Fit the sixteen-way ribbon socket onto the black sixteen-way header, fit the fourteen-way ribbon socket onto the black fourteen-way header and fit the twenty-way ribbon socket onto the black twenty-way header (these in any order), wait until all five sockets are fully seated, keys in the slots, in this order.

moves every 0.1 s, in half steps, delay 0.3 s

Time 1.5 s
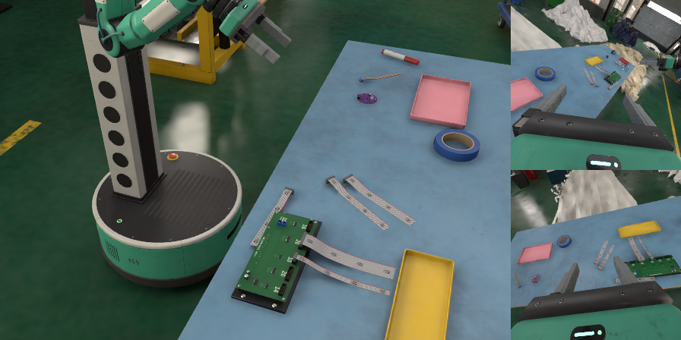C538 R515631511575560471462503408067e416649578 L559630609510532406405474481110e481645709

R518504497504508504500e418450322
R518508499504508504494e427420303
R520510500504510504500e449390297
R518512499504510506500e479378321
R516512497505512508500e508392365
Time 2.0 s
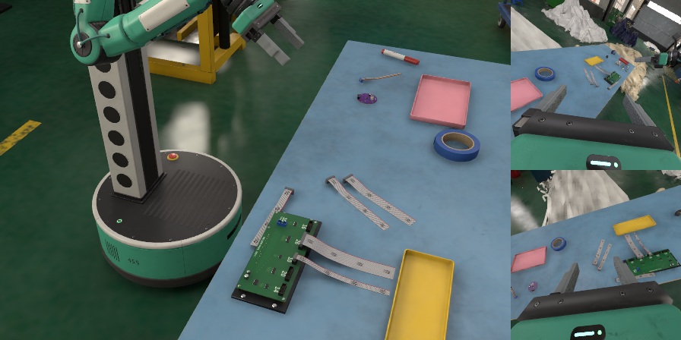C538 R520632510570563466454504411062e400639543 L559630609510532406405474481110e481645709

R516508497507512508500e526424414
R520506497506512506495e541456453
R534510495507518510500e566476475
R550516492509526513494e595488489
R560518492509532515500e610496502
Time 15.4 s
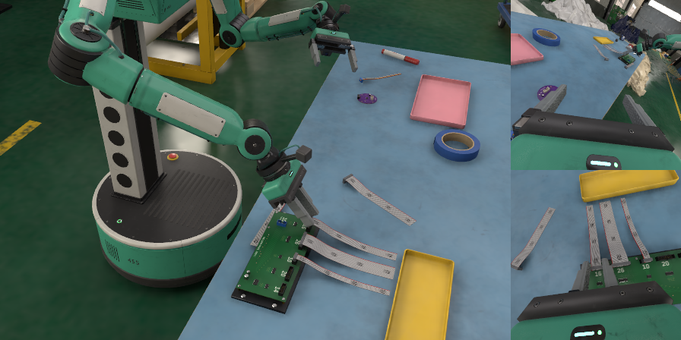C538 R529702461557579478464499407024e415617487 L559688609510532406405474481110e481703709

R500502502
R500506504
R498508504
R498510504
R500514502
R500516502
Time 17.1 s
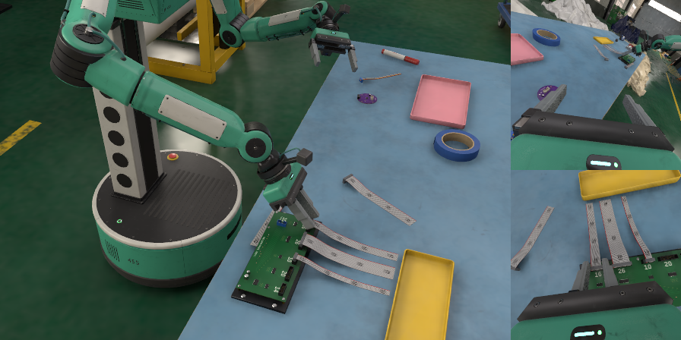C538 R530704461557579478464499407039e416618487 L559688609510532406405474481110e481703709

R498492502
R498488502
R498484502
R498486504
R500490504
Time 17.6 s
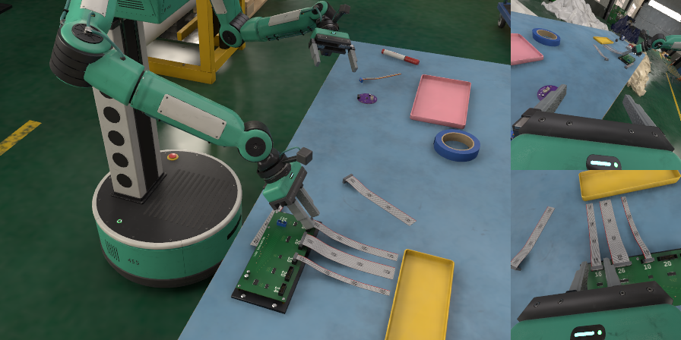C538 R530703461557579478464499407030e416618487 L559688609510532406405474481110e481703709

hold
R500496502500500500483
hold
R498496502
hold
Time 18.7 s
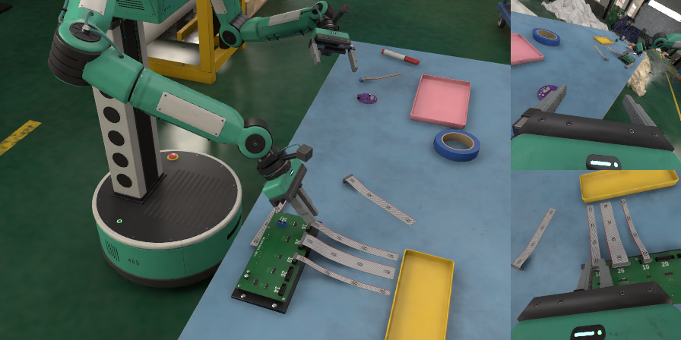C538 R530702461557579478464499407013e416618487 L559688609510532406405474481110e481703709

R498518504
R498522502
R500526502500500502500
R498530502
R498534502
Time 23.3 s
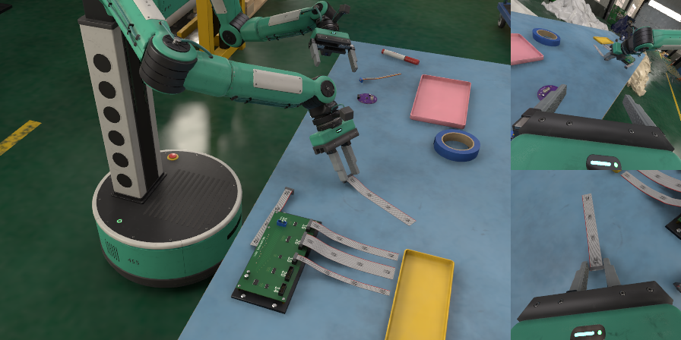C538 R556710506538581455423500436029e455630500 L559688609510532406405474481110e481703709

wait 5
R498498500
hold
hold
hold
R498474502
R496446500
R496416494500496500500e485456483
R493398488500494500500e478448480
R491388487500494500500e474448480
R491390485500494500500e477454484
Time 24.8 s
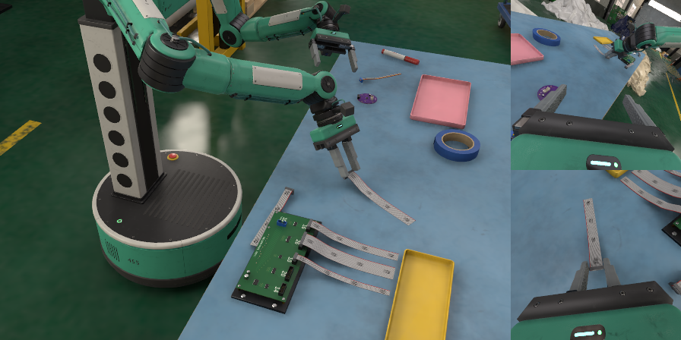C538 R556703506538581455423500436029e453625498 L559688609510532406405474481110e481703709

R490392479500494500500e471458484
R486398469500492500500e463460483
R478412447498490498500e454464481
R473430428498488498500
R469456412500486500500
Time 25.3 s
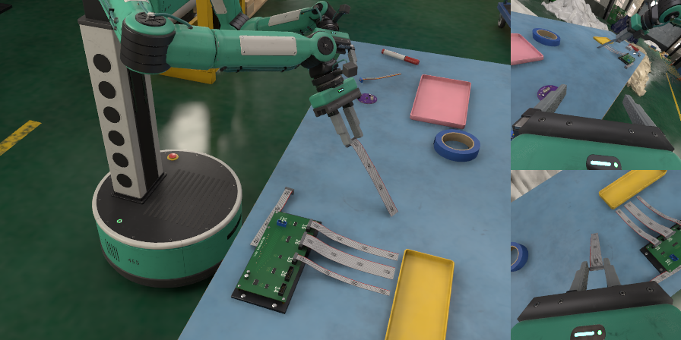C538 R554675500541581457428500431029e444612493 L559688609510532406405474481110e481703710

R467478404500484500500
R466490400498484498500
R464494400498484498500
R465496402498486498500
R465496402498486498500e464498495
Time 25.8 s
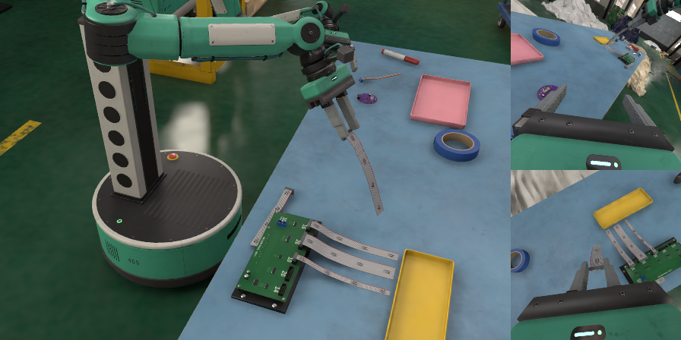C538 R547662479547580463437500422029e427609488 L559688609510532406405474481110e481703709

R464498400498486498500e472496496
R464496400500486498500
R465500402500486500500
R463502405498484500500
R461518409498484498500
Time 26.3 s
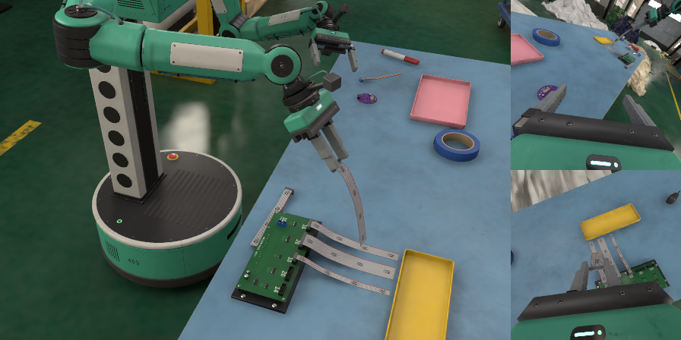C538 R538662451553579468448500415029e417609487 L559688609510532406405474481110e481703710

R460538419498484498500
R462566445498488498500
R464586471498492500500
R467596494498496500500
R473598508498496500500
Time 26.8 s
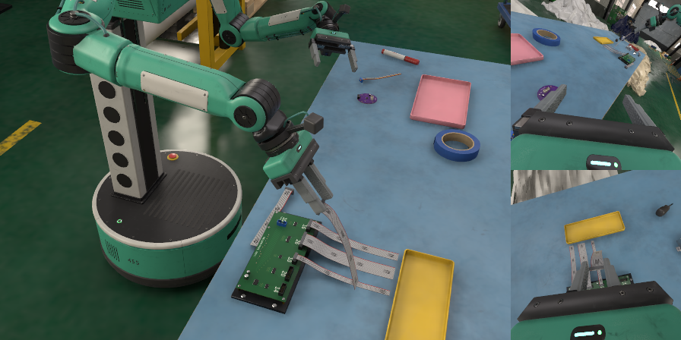C538 R528668427557578476461501408029e416614487 L559688609510532406405474481110e481703710

R479590512
R485574511500498500500
R490554507
R494536504
R498516504
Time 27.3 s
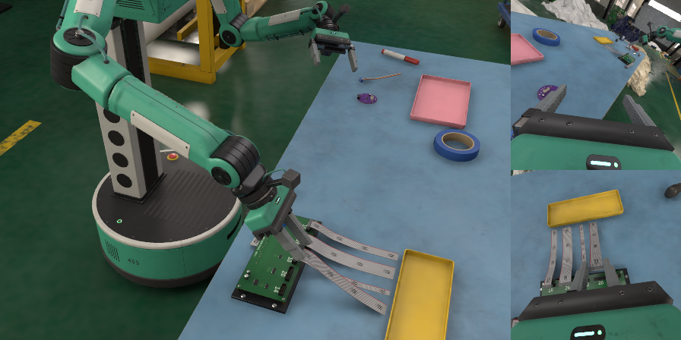C538 R521694426558578478464500407029e415622487 L559688609510532406405474481110e481703710

hold
hold
hold
hold
hold
R500496504
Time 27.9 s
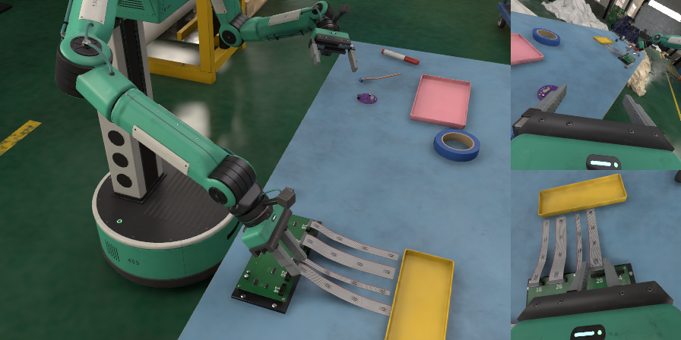C538 R520701426558578478464500407029e416625488 L559688609510532406405474481110e481703710

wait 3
R490496505
R484498507e490492499
R482500507
R486500507
R490504505
R496506504
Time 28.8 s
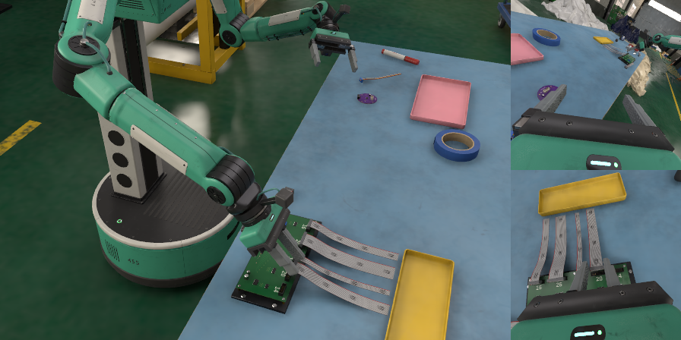C538 R519701427558578478465500407029e414623487 L559688609510532406405474481110e481704710

hold
hold
hold
hold
R498498504
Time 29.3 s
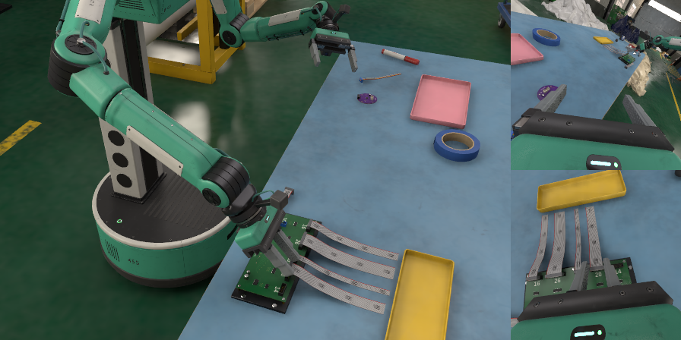C538 R517702428558578478464500407029e413624487 L559688609510532406405474481110e481703710

R498500504
R498504502
R500506502
R500508504
R500512504
R498516504
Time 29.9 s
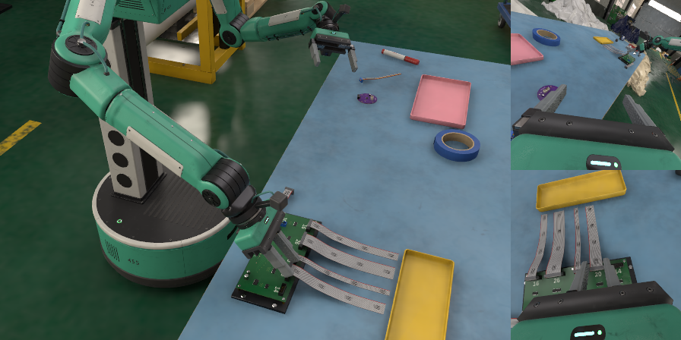C538 R517703428559578478464500407029e413624488 L559688609510532406405474481110e481703710

R500498502500500500500
hold
R500496502
hold
hold
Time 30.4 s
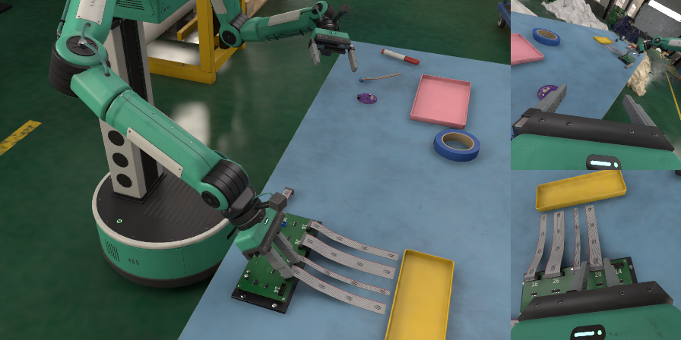C538 R517704427559578478464500407029e413624488 L559688609510532406405474481110e481704709

hold
R498496504500500502514
R498496504500500502506
hold
R498492504
R498486502
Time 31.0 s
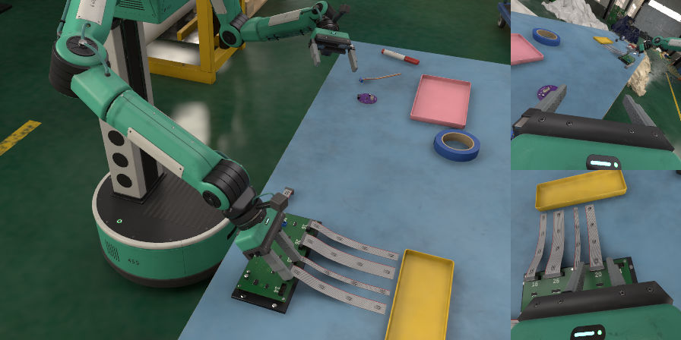C538 R517704428558578478464500407036e414624488 L559688609510532406405474481110e481703709

R498484502
R498486504
R498490504
hold
hold
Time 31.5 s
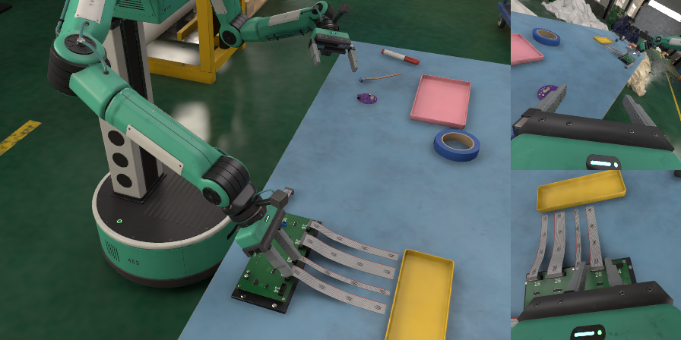C538 R517701428558578478464500407035e413623487 L559688609510532406405474481110e481703710

R498496502500500500483
hold
hold
hold
hold
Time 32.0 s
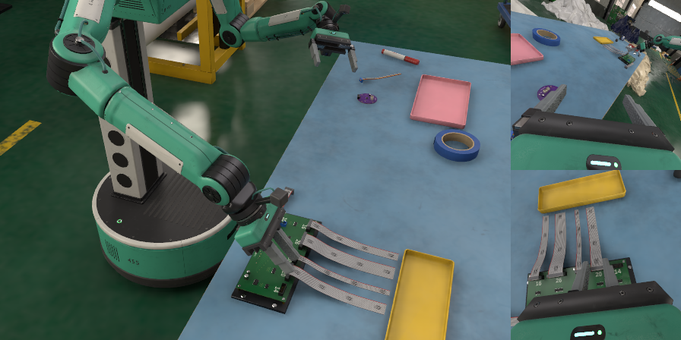C538 R517701428558578478464500407018e412623487 L559688609510532406405474481110e481703710

R498502504
R498506504
R500508504
R500508502
R500512502
R500516502
R500520502
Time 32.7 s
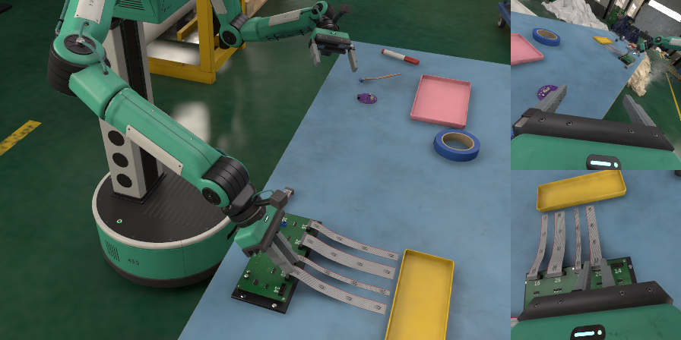C538 R517702428558578478464500407018e413624487 L559688609510532406405474481110e481703710

R500526502
R500530502
R500532502
R500536502
R500540502
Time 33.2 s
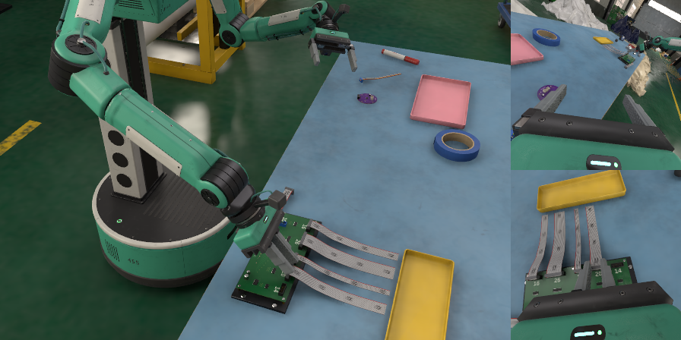C538 R517703428559577477464500407018e413625488 L559688609510532406405474481110e481703709

R502542502
R500546502
R500504498500500502500
R500504500
hold
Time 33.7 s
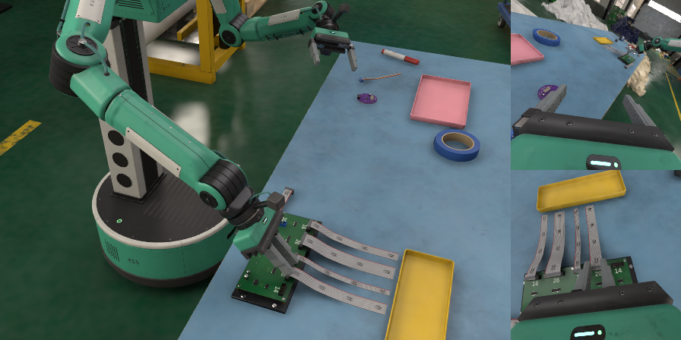C538 R517703428560576477464500407018e414626488 L559688610510532406405474481110e482703709

hold
R500506502500500502500 L498498504
hold
R498500506500500504500
R499482508
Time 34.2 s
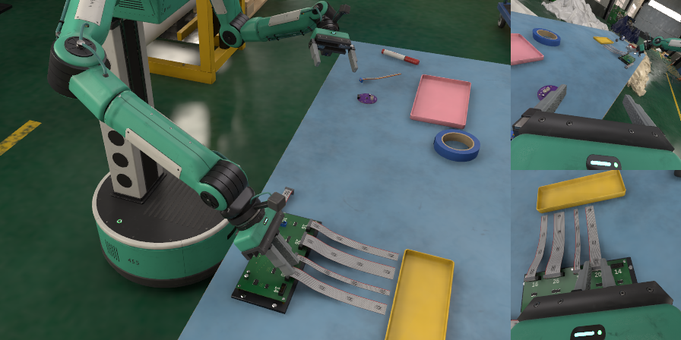C538 R517703427560577477464500407018e413625488 L559688609510532406405474481110e482704709

R499460514502506502500
R500442528502520502500
R499444542500530502500 L496498504
R502458550500536502500
R502476550502538502500
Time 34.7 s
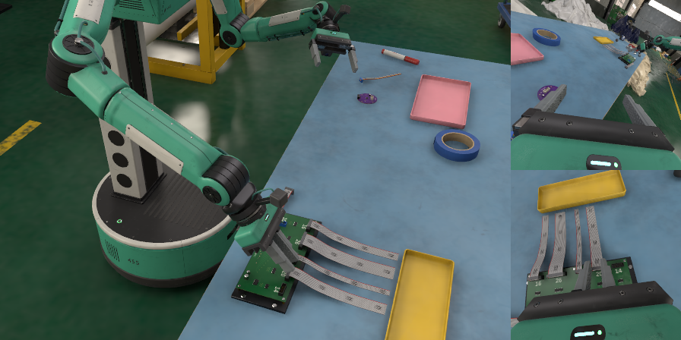C538 R517699429558578476461501408018e410620487 L559688609510532406405474481110e481703710

R502490548502538502500
R501494544502538500500
R501496546502538500500
R500498550502538500500
R500500552502536502500
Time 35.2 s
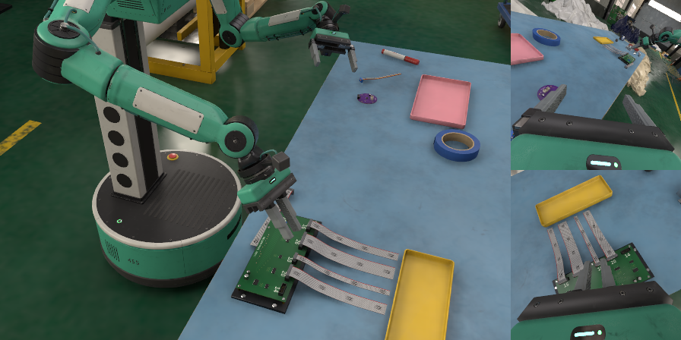C538 R518691441545580460433500425018e408616486 L559688609510532406405474481110e481703710

R500500552502536502500e536502501
R502498554502538502500
R500498554502538500505
R498500554502536500500
R498502554502536502508
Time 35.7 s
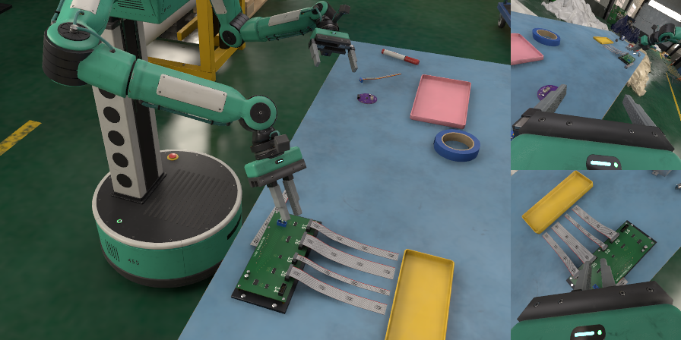C538 R518692455527581447411500455018e415617487 L559688609510532406405474481110e481703710

R500500556502538502500
R500500556502538500505
R500500556502538500500
R498502554502536500505
R500504554502536500500e549506512
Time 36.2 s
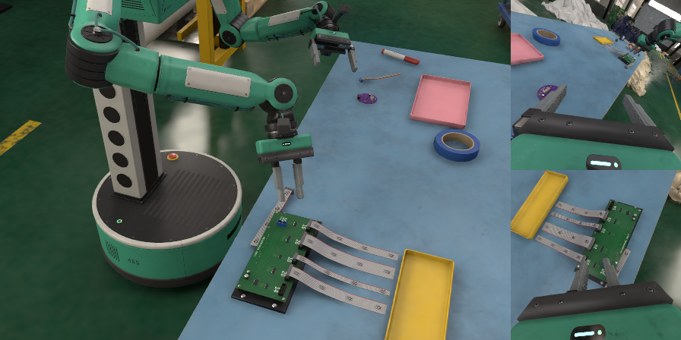C538 R518692468509582443401500485034e425620488 L559688609510532406405474481110e481704710

R500508552502536500504
R500512552502538502500
R498520556502538502500
R500530556502534500500
R500534552502530498500
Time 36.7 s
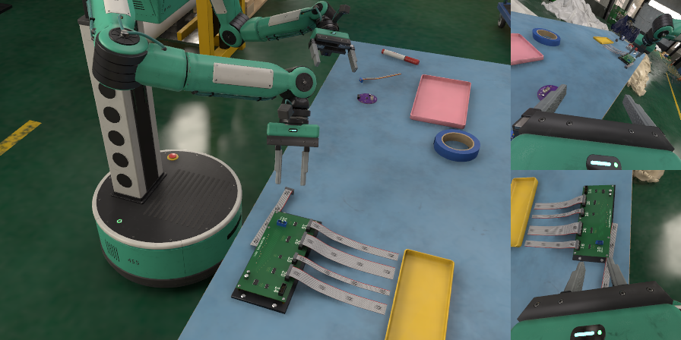C538 R518694482490583445402501518042e437623492 L559688609510532406405474481110e481703710

R499530538502522498500
R498520526502514500500
R499508512
hold
hold
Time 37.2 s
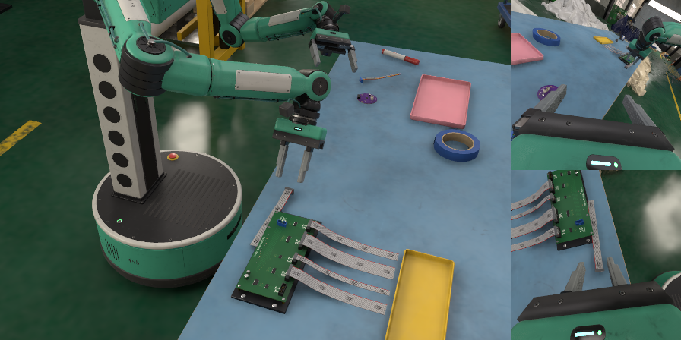C538 R518702494477584451410500543042e446629496 L559688609510532406405474481110e481703710

R498500502500500500497
R498510500498498500500
R498522500496496500500
R498524500496496502497
R500520500498498500496
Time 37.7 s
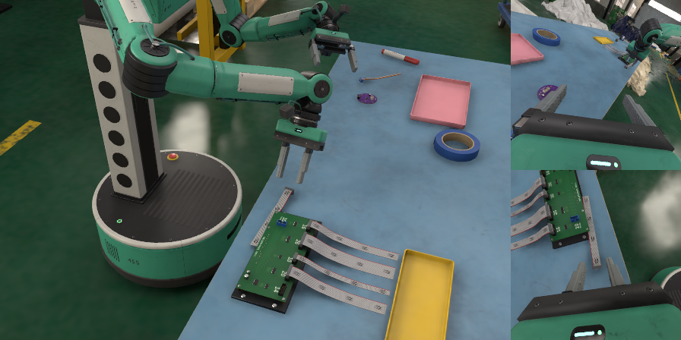C538 R518704494476584451410500545039e446630496 L559688609510532406405474481110e481703710

R500514500
R498510502
R498504502
R498500502
hold
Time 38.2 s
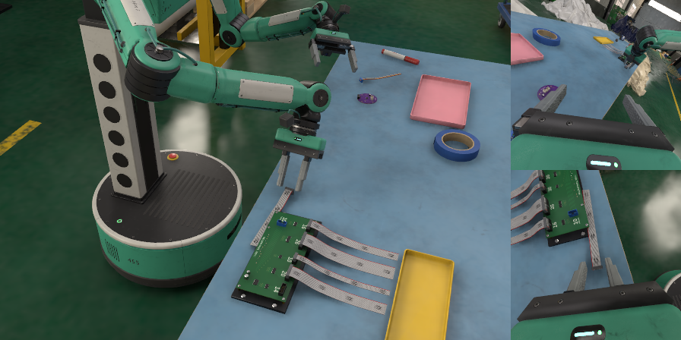C538 R518709494476583449410500543035e447632497 L559688609510532406405474481110e481703710

R498498502500500500465
hold
hold
hold
hold
hold
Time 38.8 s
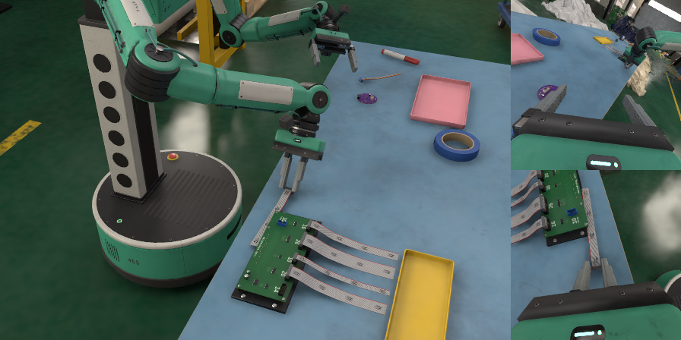C538 R518710494476583449410500543021e447633497 L559688609510532406405474481110e481703710

R497480516
R494460533
R494438549500496500500
R494424557500490500500
R497404546502486500500e499456490
R498392520500484502500e491450487
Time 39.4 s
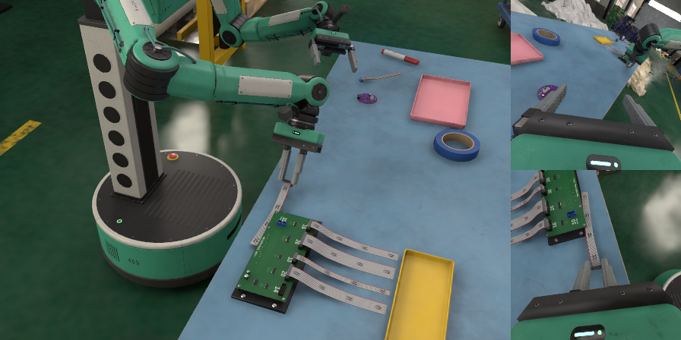C538 R517703499477582448409501542022e446630496 L559688609510532406405474481110e481703709

R500412502500486502500
R500458498
R500490500500498500500
L500498502
hold
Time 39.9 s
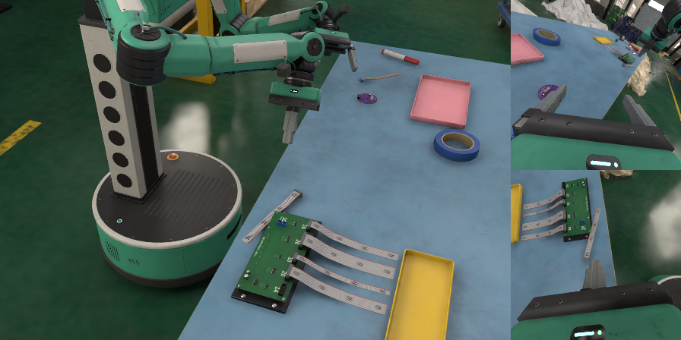C538 R517682504483583447405500531000e444621494 L559688609510532406405474481110e481703710

R498498502500500500530 L498498502
R497508490504506498500
R494522476508512495500
R491536461512520493500
R490548449514524493500
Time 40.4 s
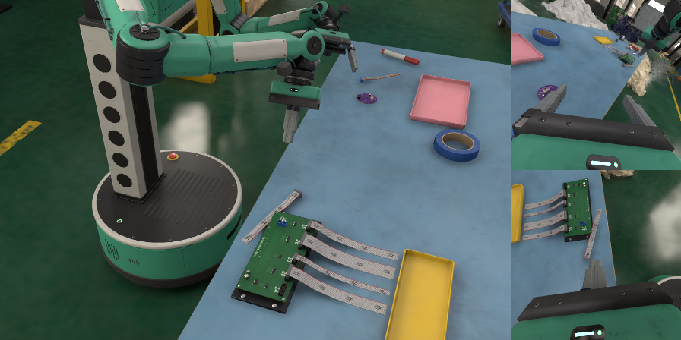C538 R517683503483583448405501532020e443622493 L559688609510532406405474481110e481703709

R490552443515526491500
R490552443515528491500
R490546449515526491500
R493540456513522491500
R494530468510516493500
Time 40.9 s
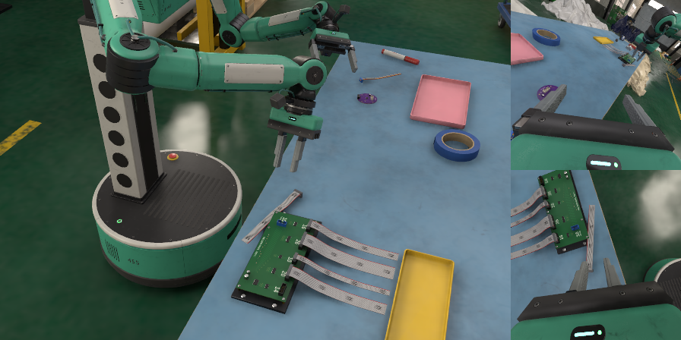C538 R515696490478590463415501552030e438626492 L559688609510532406405474481110e481703710

R496518478506510496500
R497508490
R498500498500502500500
hold
hold
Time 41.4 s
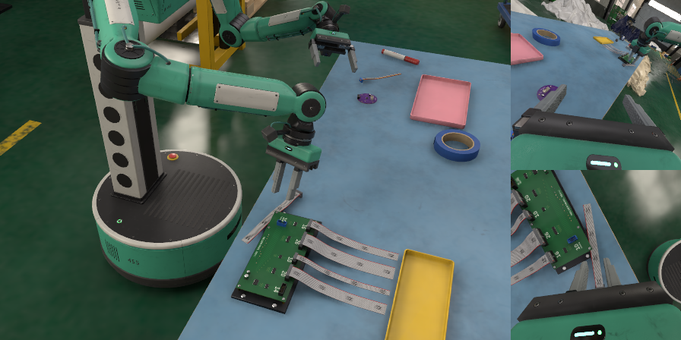C538 R514704481478594473423500563030e435629492 L559688609510532406405474481110e481703710

R500512502500500498500
R500526502
R500530502
R500524502
R500516504
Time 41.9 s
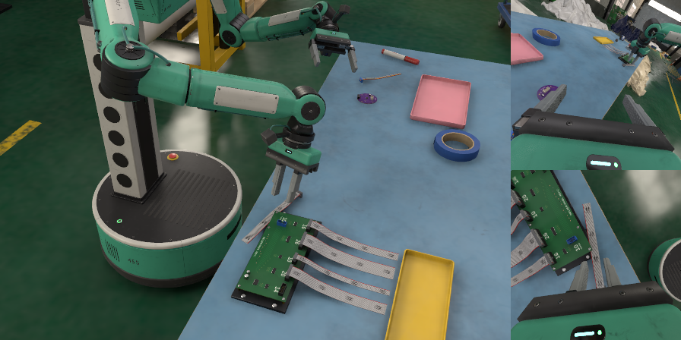C538 R514707481479594474423500564030e436630493 L559688609510532406405474481110e481703710

R498510502
R498504502
hold
hold
R498498502500500500470
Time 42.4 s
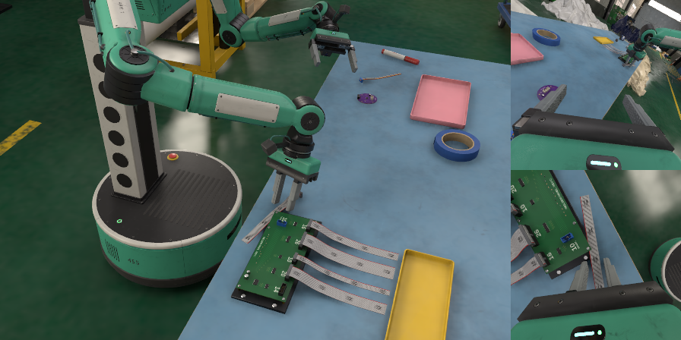C538 R514711481479594474423500564030e437632493 L559688609510532406405474481110e481703710

hold
hold
hold
hold
hold
R498498504
